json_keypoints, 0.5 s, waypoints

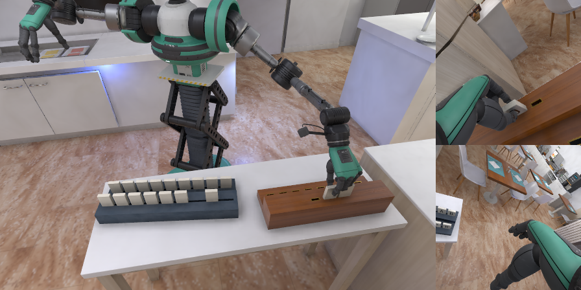R 462 -221 466, 0 0 -100, 100 0 0, 96, tips 15 -12 123, 21 106 124, 4 106 125, -13 107 122, -28 104 102. L 403 710 126, 4 2 -100, -83 -55 -4, 5, tips 15 -31 125, 16 -57 126, 7 -44 63, -10 -42 57, -22 -41 51. Base. Camera 985 608 731, -69 -33 -64, -40 92 -4
{"right": {"points": [462.0, -220.5, 586.3, 403.7, -220.6, 466.5, 519.7, -220.6, 466.2], "thumb": [14.9, -12.0, 123.1], "index": [21.1, 105.6, 124.2], "middle": [3.9, 106.3, 125.3], "ring": [-12.5, 106.7, 121.6], "little": [-28.2, 104.4, 102.2]}, "left": {"points": [398.3, 707.2, 246.1, 392.7, 703.2, 125.7, 413.2, 716.7, 126.8], "thumb": [14.8, -31.1, 124.7], "index": [16.2, -57.2, 126.0], "middle": [6.7, -44.0, 62.9], "ring": [-9.7, -41.7, 56.6], "little": [-22.3, -40.7, 51.2]}, "base": [0.0, 0.0, 0.000]}

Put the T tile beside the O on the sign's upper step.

{"right": {"points": [461.7, -220.6, 586.3, 403.7, -220.6, 466.3, 519.7, -220.6, 466.3]}, "left": {"points": [398.2, 707.1, 246.7, 388.8, 700.7, 126.1, 416.8, 719.1, 127.6], "thumb": [14.8, -26.8, 124.7], "index": [15.2, -67.4, 126.0], "middle": [6.7, -43.0, 69.6], "ring": [-9.7, -40.6, 64.3], "little": [-21.3, -39.5, 55.9]}, "base": [0.1, 0.0, 0.000]}
